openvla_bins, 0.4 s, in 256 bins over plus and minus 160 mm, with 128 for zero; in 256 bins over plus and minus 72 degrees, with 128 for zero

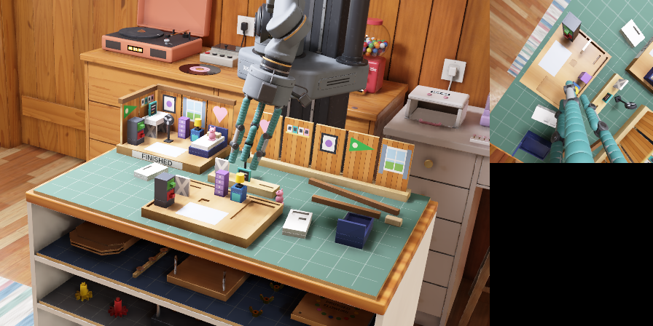R -1 -10 1447, -31 91 27, -80 -40 45, 39. Base. Camera 681, 7 -92 -38

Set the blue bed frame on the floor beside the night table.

179 142 112 139 66 106 191 128 128 128
